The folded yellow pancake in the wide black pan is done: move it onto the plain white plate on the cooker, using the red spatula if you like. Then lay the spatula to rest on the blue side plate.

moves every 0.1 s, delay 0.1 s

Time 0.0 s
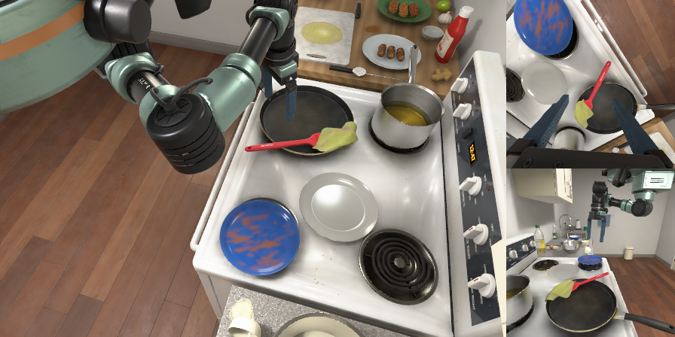C555 R515640390508600505450500586080e478581319

hold
R500500501
R501501504502500500500
R501502510505500501500
R502503517509501502500e502507500
R503504524512501502500e503507501
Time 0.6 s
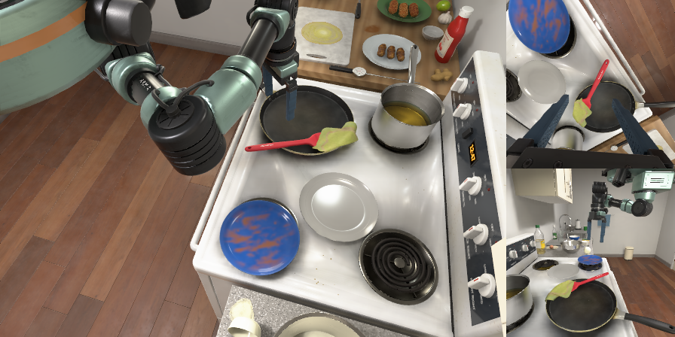C555 R516640393508599509450496586080e479582319

R503503530515501503500e505513501
R503502536518502503500e506517502
R505500541520503504500e506519501
R506496545523504505500e507521503
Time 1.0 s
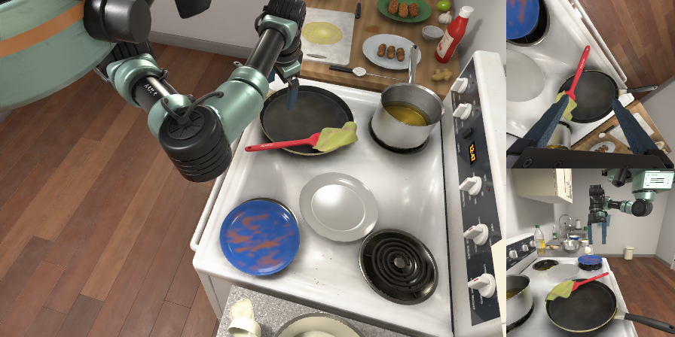C555 R517641406504595530452475584080e481588319

R508492549525506505500e506522502
R510488550527507505500e506524504
R512483549529508506500e504526503
R515479547530510507500e505527506
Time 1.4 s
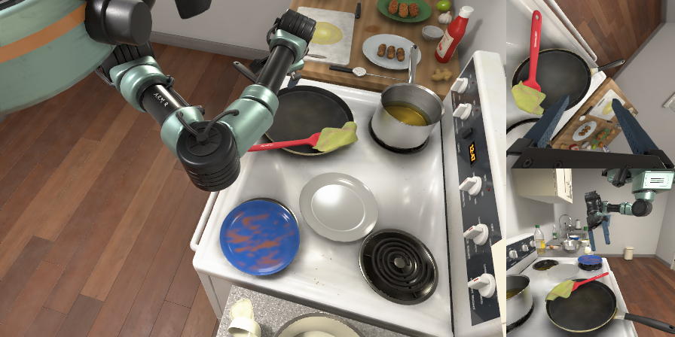C555 R521638427501578563462442572080e484597321

R519475544530512508500e505528507
R523472539531514508500e504529509
R527470533531515509500e502530508
R532471526531517511500e502531510
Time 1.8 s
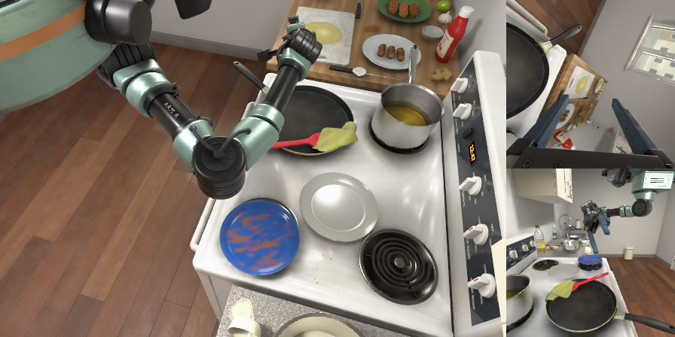C555 R529628446508543590481412543080e487609324

R536475519531518512500e502531512
R540480510530519513500e500530512
R543487502528521514500
R543495495527522514500
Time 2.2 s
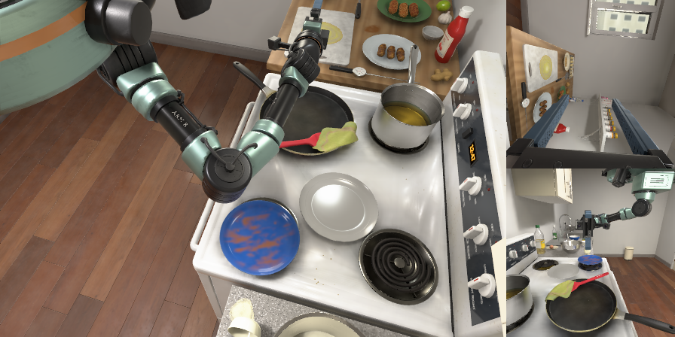C555 R545617455529502596504400501080e488622329

R542503488525522515500
R539512483523523515500
R534518479521523515500e496523515
R528522476519522515500e497519514
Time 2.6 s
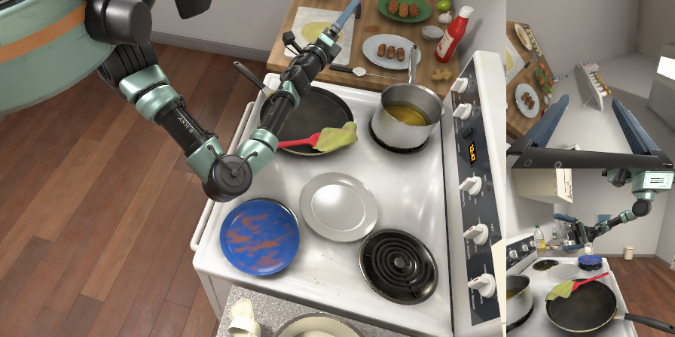C555 R563618450561478576519411460080e487635337

R523524472518522514500e496517513
R517524470517521513500e495516512
R511524470515520512500e495514511
R506525470513519511500e495513510
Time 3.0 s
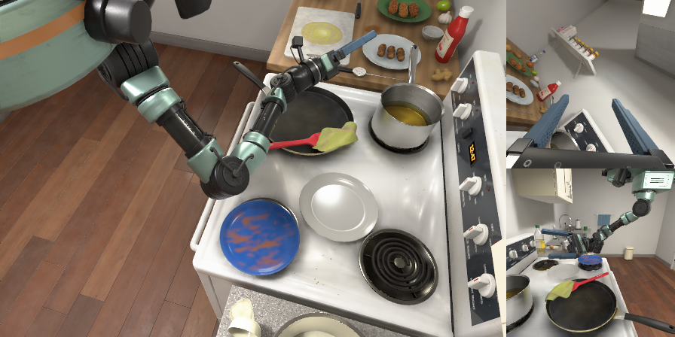C555 R573628438586477545518430430080e485643342

R502524471512518509500e496511510
R499524473511517509500e496510509
R497524475509516508500e496509509
R494522478507514507500e497508508
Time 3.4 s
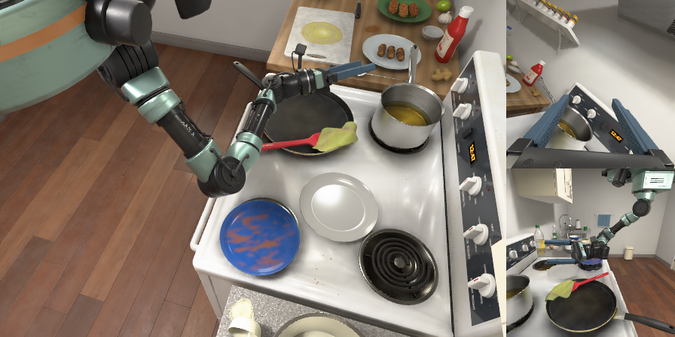C555 R575639426598485516506447415080e483648346

R493519481507512506500e497507507
R493516484506510505500e497506506
R493515487504509505500e497505505
R494511490503507504500e498504504
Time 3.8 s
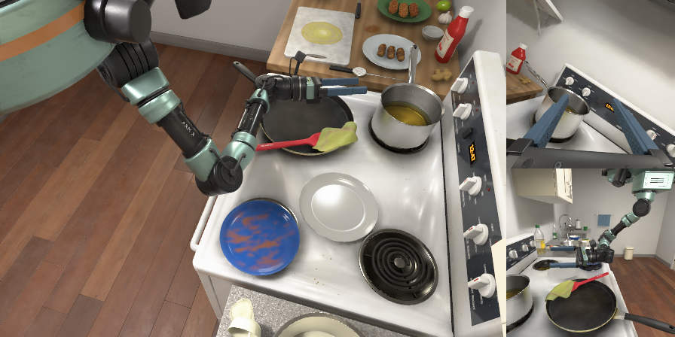C555 R572648417600494496494457410080e481651349

R496507493502505502500e499502503
R498504496
hold
hold
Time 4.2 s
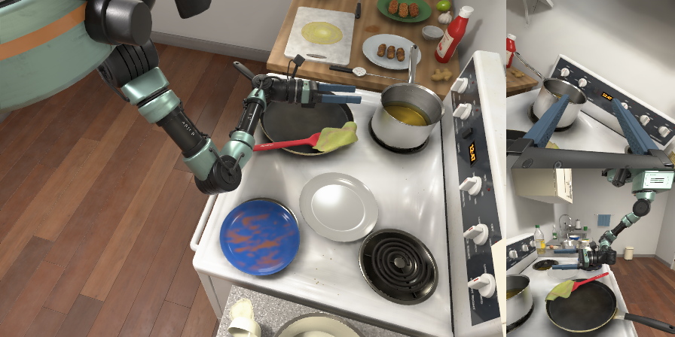C555 R570651414599498489489459409080e480652350

R500500500
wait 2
R501499501
R501496503501500500500
R502493505503500500500
R504489508504501499500
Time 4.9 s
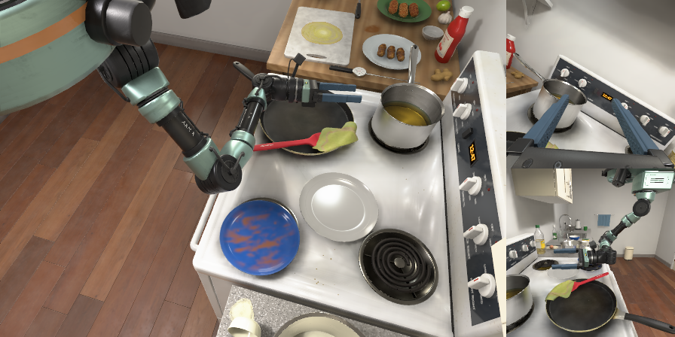C555 R570650414599498489489460409080e481652351

R505486510505501498500e504505513
R505484512506500498500e503506515
R505482513507500499500e503505517
R506481513508501499500e503505520
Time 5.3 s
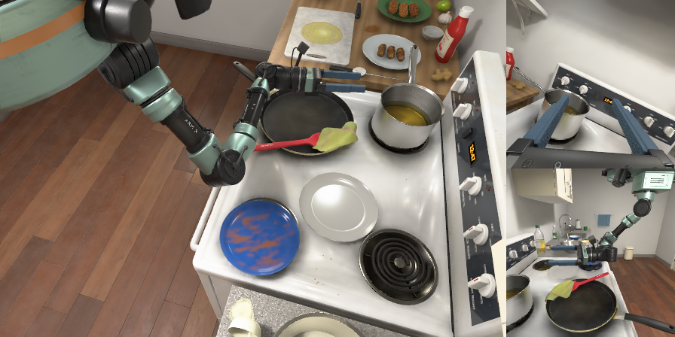C555 R572644419599497487487468406080e482654356

R506482513510502499500e503506523
R505483512510502500500e501506524
R505486510510502501500e499507525
R504489509511502502500e497507525
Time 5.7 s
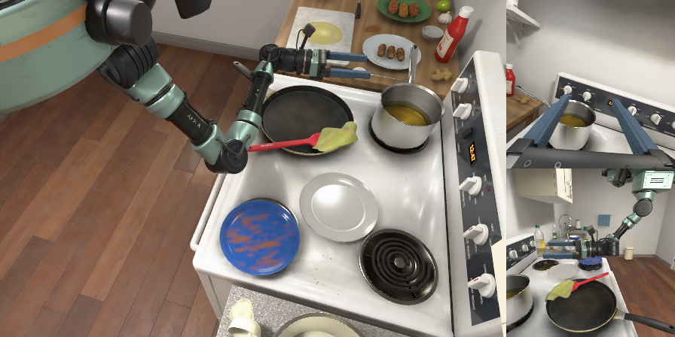C555 R575636424599499484484482403080e484656366

R503494508511502503500e495508526
R503500505511503504500e493508526
R502507503511504506500e490508525
R501513501510504507500e488508524
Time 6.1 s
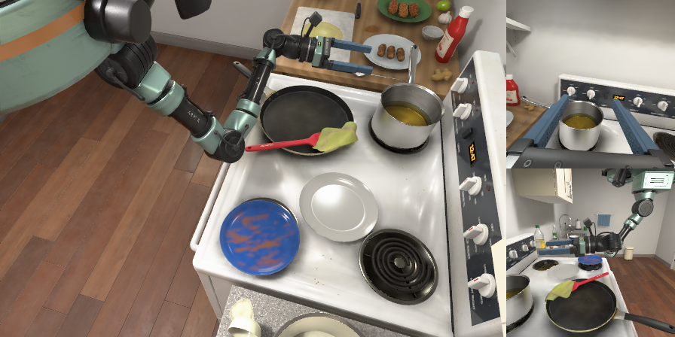C555 R577634427598508480480499402080e482659378

R500519500508504508500e486508521
R498524498508504509500e484508519
R496529496507504510500e482508517
R495533494505504510500e482508514
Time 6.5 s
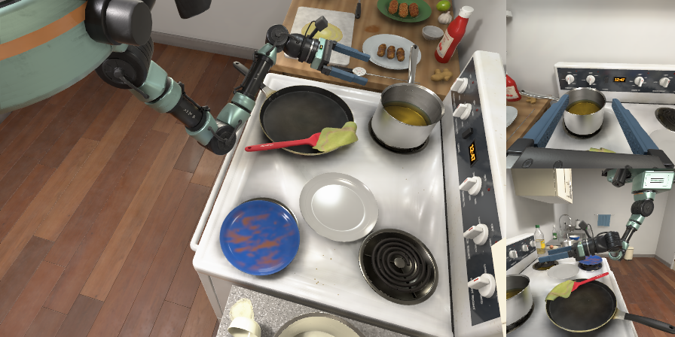C555 R576644427594523476474509404080e476663388

R493537493504504511500e482507511
R491538491503504511500e482507509
R490538490502504510500e482506507
R489537489502504509500e483506504
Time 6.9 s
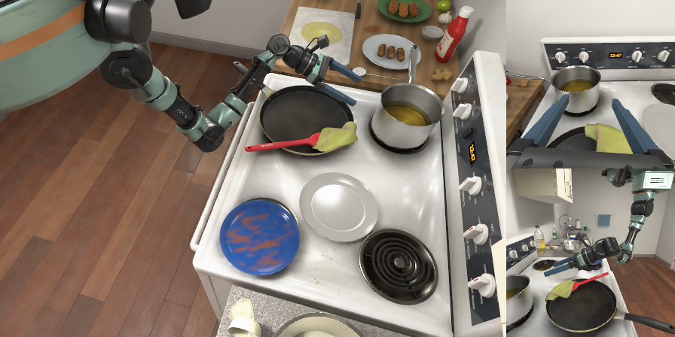C555 R573660423588540473467509406080e468666393

R488536488501503509500e485505502
R489533488500503509500e486504501
R490529488499503508500e488503501
R490526488499503506500e490503499
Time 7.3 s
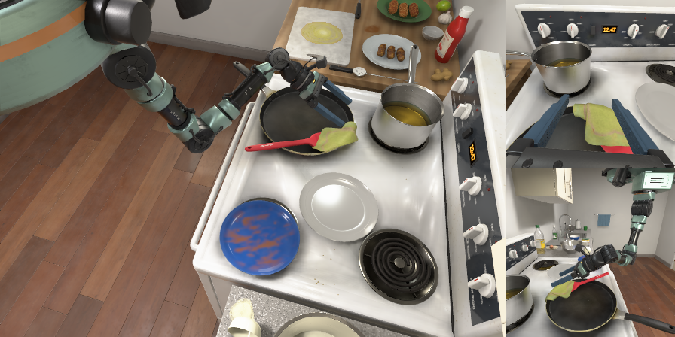C555 R568675418580551469461505408080e461668394

R491522489499502505500e491503498
R493517491499502504500e493502499
R494512494499501503500
R496508495500501502500
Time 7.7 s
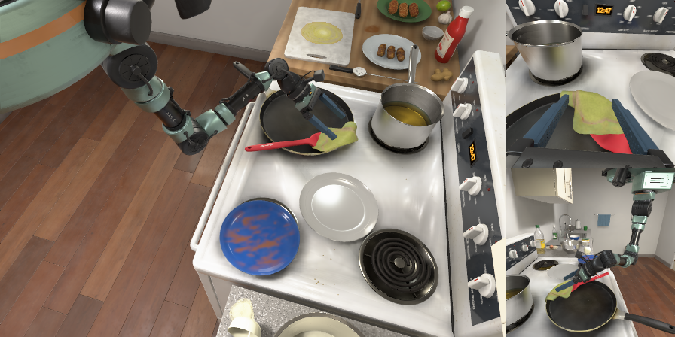C555 R564684414575556466458501409080e457669394

hold
R500501499500500501500
R500500500
hold
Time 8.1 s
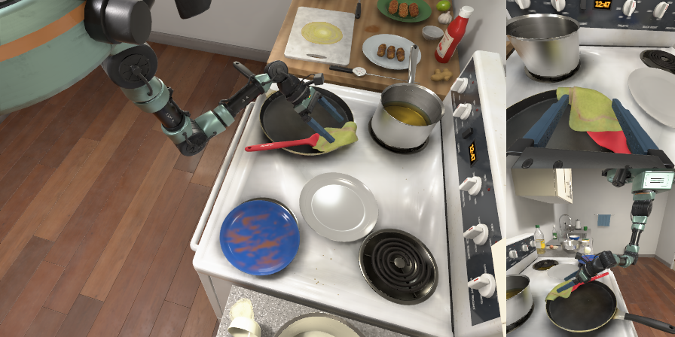C555 R563686413574558465458500409080e456669393

hold
R500501500500500500466
R500503500
R500505500
R501505501
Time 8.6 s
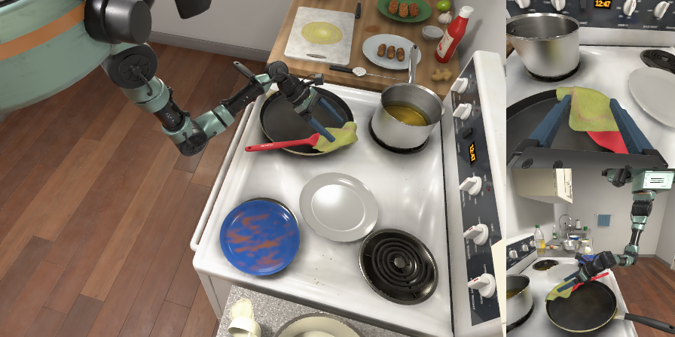C555 R563687413574558465458500409064e456669393

R501505501
R500505500
R500506500
R500505500
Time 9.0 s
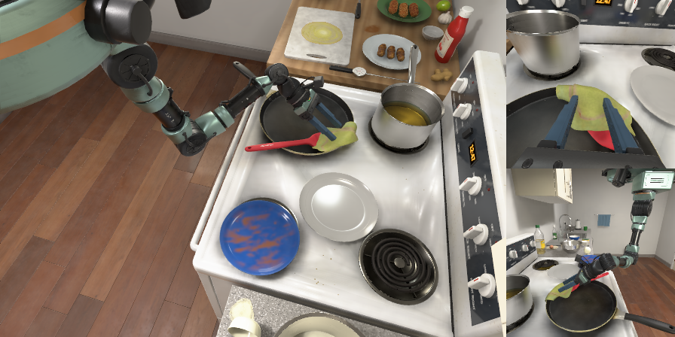C555 R563689413574558465458500409046e456670393

R500505500
R500506500
R500506500
R500505500
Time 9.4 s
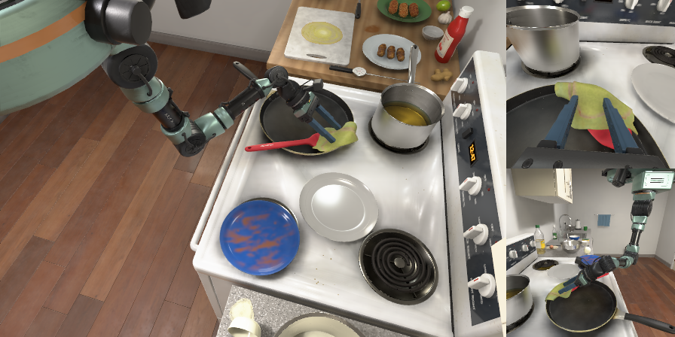C555 R564691413574558465458500409046e456670393

R500505500
R500506500
R500500500500500500500
hold
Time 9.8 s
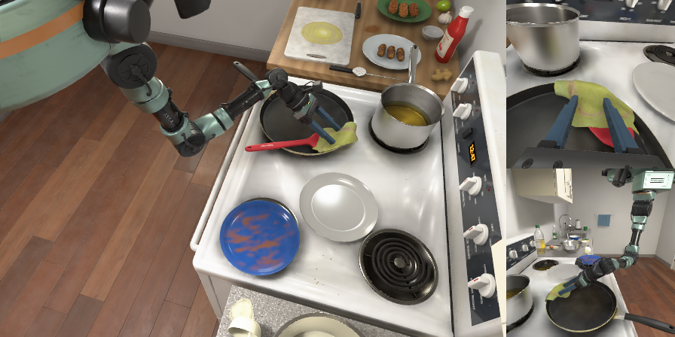C555 R564692413574557465458500409046e456670393

hold
hold
hold
hold
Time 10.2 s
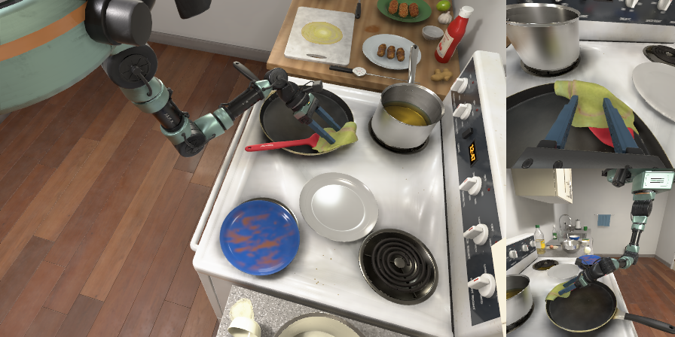C555 R564692413574557465458500409046e456670393

R500502500
R499502500500500500490
R499503500500500500490
R500504500500500501490
R500503501500500501490
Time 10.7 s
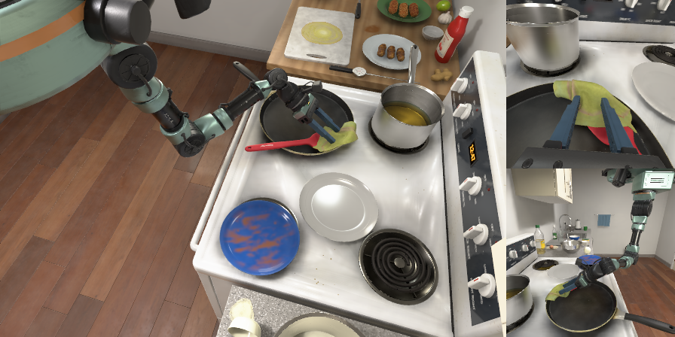C555 R564693413575557465457500409036e455670392

R500503501500500500490
R500503501501500500490
R500503500501500501490
R500503500500500501491
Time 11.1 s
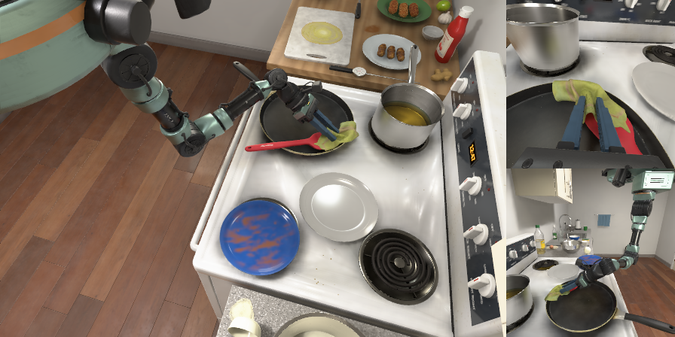C555 R564693413575557465457500410017e455670393

R500503501500500501492
R500503501500499501495
hold
hold
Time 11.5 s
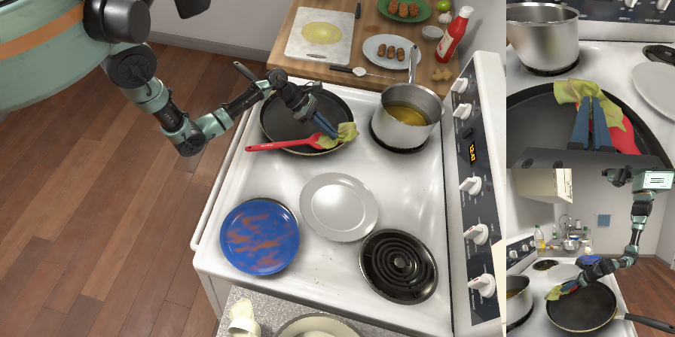C555 R564693413574557465457500410004e456670393

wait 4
R500500501
R500495501e500492500
R500487500e499484500
R500479500e500480500
